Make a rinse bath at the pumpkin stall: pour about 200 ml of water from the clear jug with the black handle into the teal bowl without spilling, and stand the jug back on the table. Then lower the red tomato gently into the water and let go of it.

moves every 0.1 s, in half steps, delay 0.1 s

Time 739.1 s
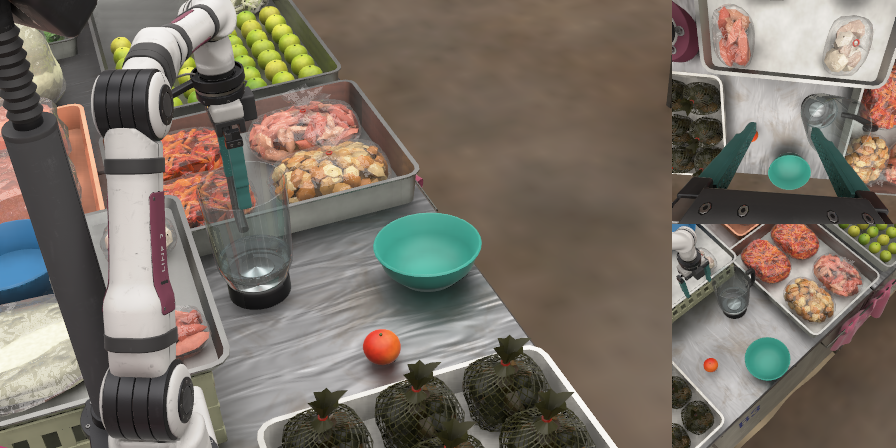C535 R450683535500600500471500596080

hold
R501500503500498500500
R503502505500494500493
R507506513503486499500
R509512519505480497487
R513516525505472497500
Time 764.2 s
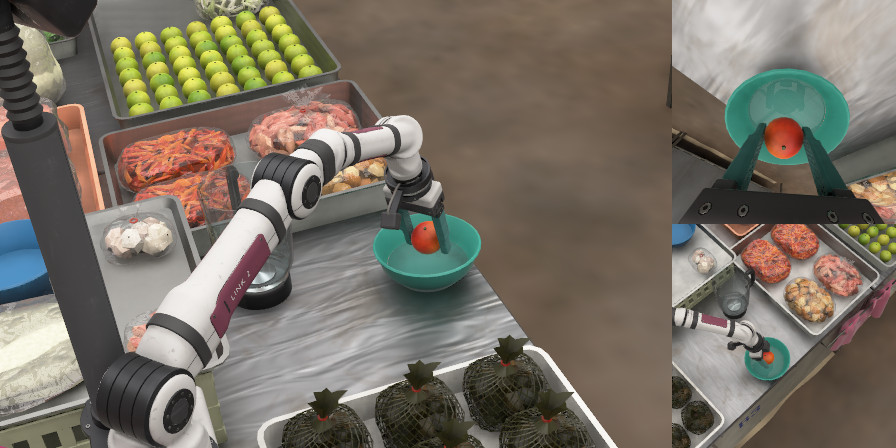C535 R516738568516595526414500552051

R500508500
R500516500
R500520500
R500524500
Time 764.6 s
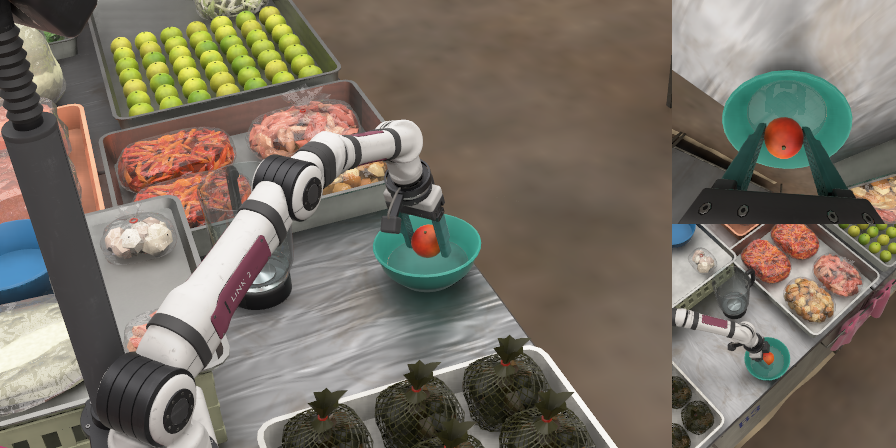C535 R516739568516595526414500552051

R500524500
R500524500
R500522500
R500518500
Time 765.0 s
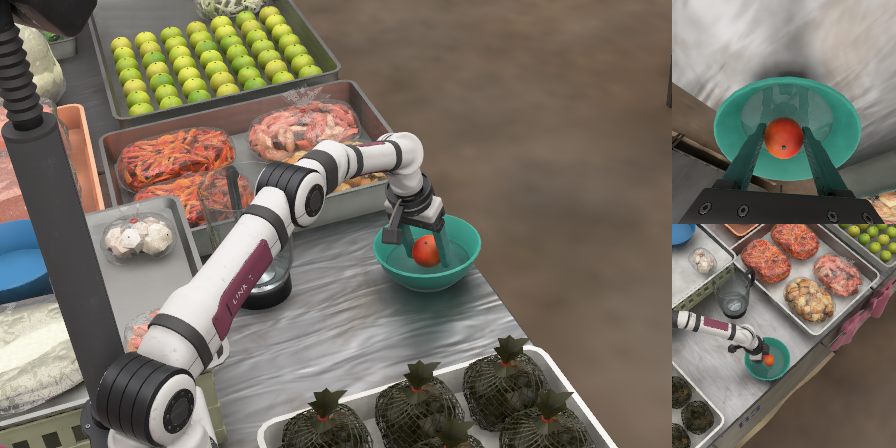C535 R516745568516595526414500552051

R500514500
R500510500
R500508500
hold
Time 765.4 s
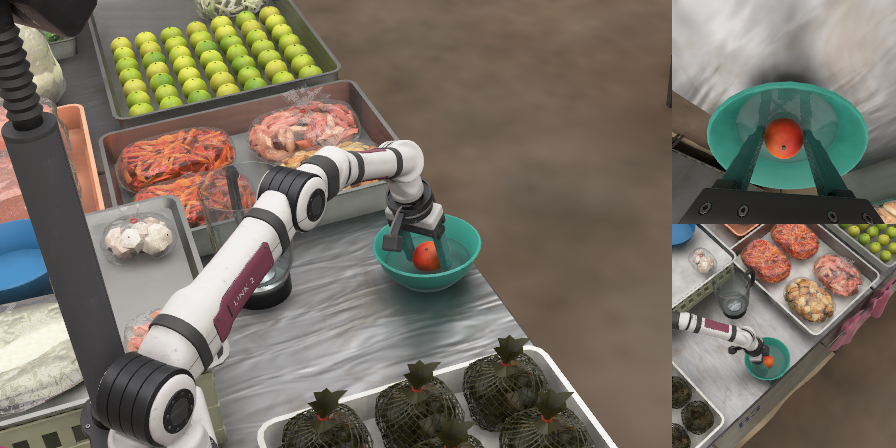C535 R516748568516595526414500552051

hold
hold
R500500500500500500511
hold
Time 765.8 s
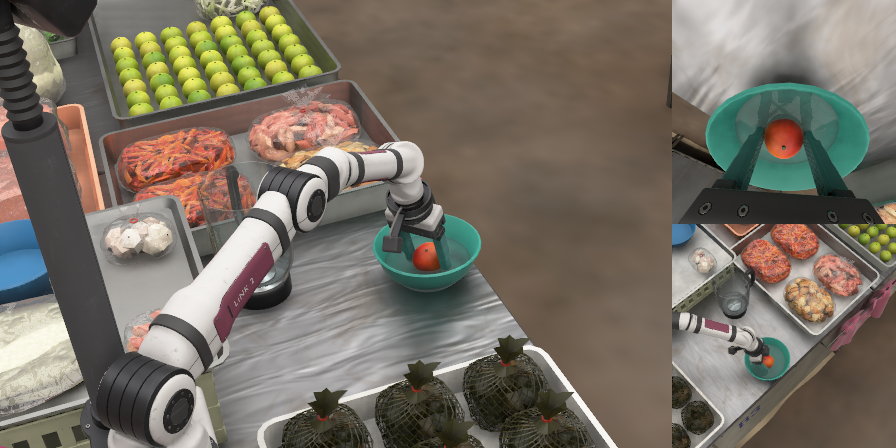C535 R516748568516595526414500552051

hold
hold
R500498500
R498492499
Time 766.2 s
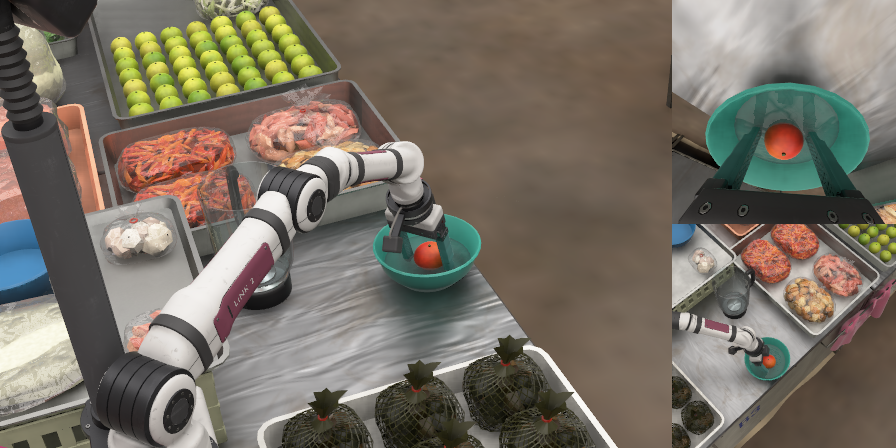C535 R516748568516595526414500552062

R497482495
R495468490
R492454485
R489438482
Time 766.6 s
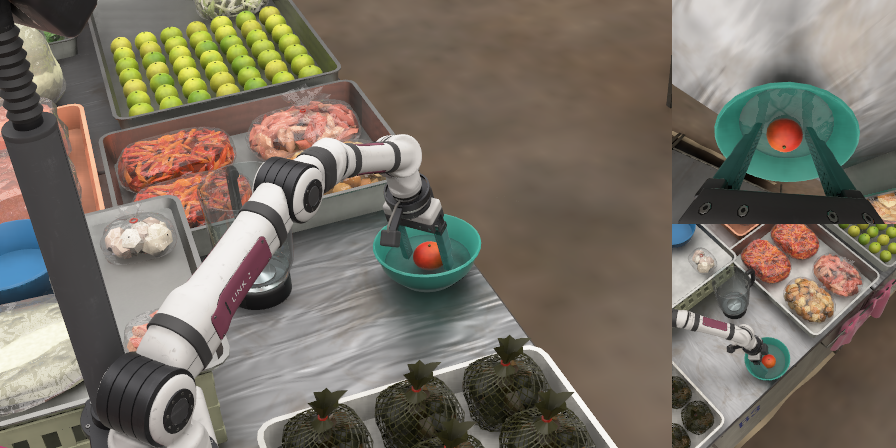C535 R515743567516595527414500552062

R485428474500500500505
R480422464
R473424454498500499511
R467426446497500501500
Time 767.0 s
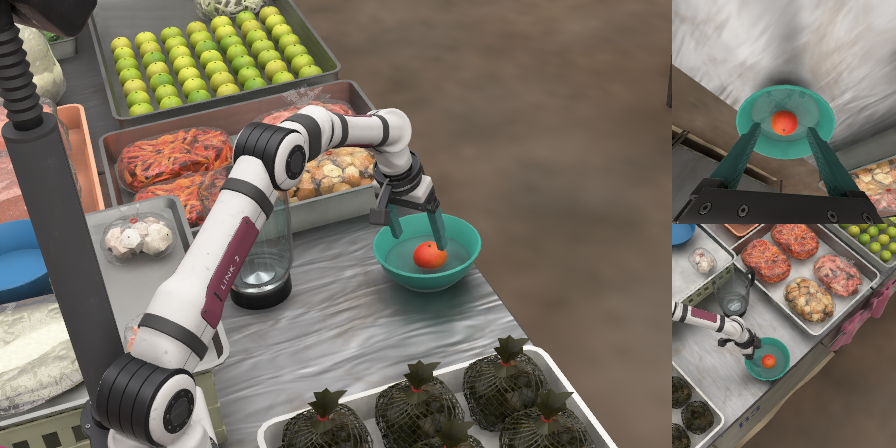C535 R513730562516595528414500552067

R465432443497500501505
R469442444
R474456456
R482470469
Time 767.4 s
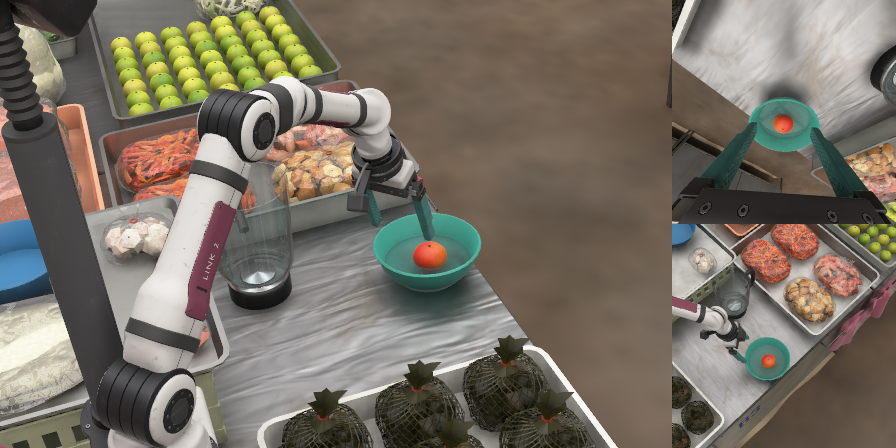C535 R505715550517595527414500552078

R489482482
hold
hold
hold
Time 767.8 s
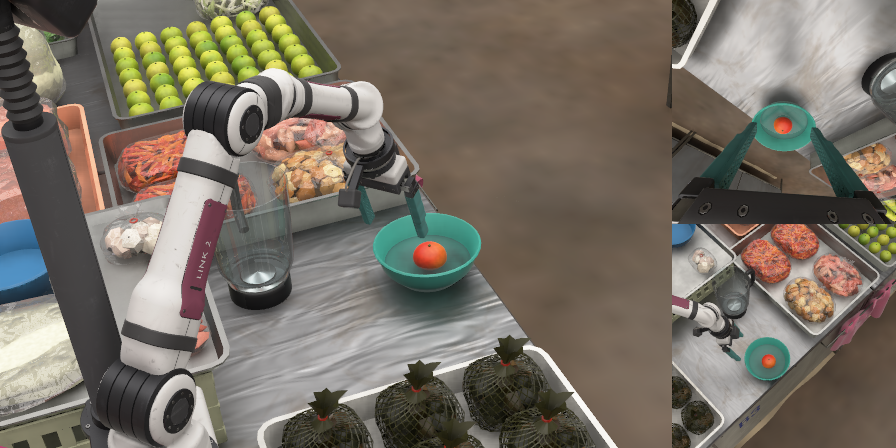C535 R504712546516595527414500552078

hold
hold
hold
hold
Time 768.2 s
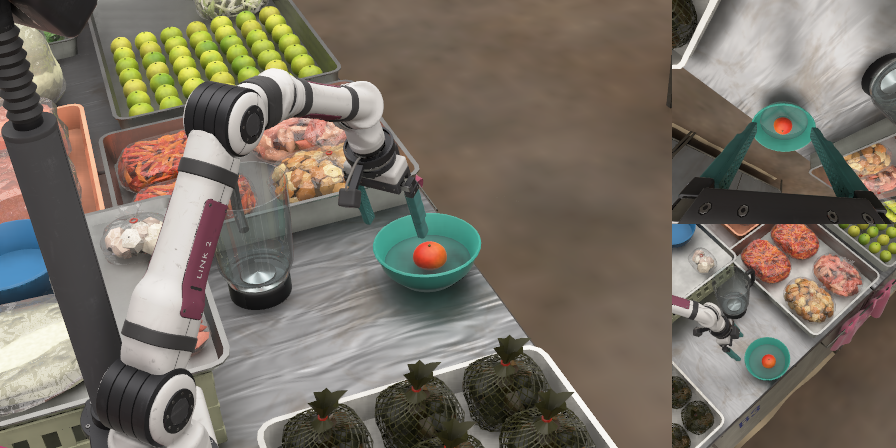C535 R504712546516595526414500552078

hold
hold
hold
hold
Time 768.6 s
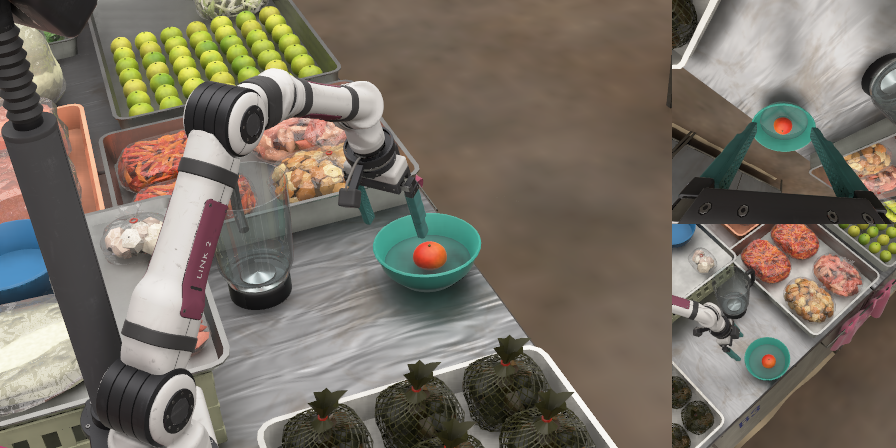C535 R504712546516595526414500552078

hold
hold
hold
hold
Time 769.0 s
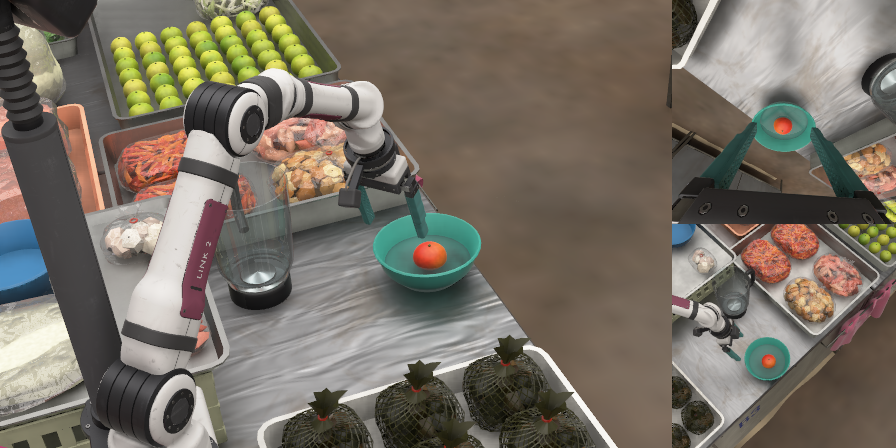C535 R504712546516595526414500552078

done
